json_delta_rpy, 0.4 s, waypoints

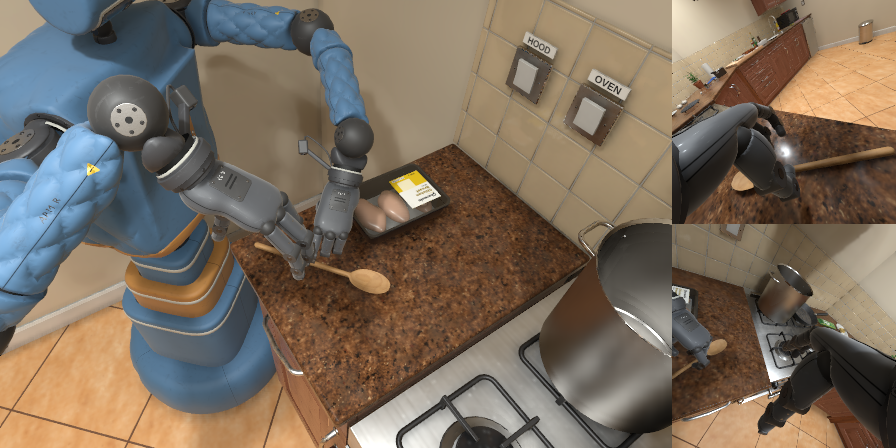R 468 -340 311, 0 0 -100, 100 0 0, 96, tips 17 -13 122, 29 106 123, 6 107 125, -18 107 121. L 491 -158 68, -18 -12 -98, -14 99 -10, 28, tips 17 -16 109, 27 -77 111, 6 -44 75, -13 -40 67. Camera 641 -666 774, -14 62 -77, 97 23 0

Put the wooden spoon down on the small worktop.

{"right": {"position": {"x": 0.0, "y": -0.1, "z": 0.0}, "rotation": {"roll": -0.1, "pitch": 0.0, "yaw": 0.0}}, "left": {"position": {"x": -27.7, "y": 26.1, "z": 57.9}, "rotation": {"roll": 0.0, "pitch": 0.1, "yaw": -0.1}, "grip": 0.41, "thumb": {"thumb_x": 0.0, "thumb_y": 7.7, "thumb_z": 6.3}, "index": {"index_x": 0.6, "index_y": -7.0, "index_z": 6.3}, "middle": {"middle_x": 0.0, "middle_y": 0.0, "middle_z": -0.5}, "ring": {"ring_x": -0.3, "ring_y": -0.6, "ring_z": -0.6}}}
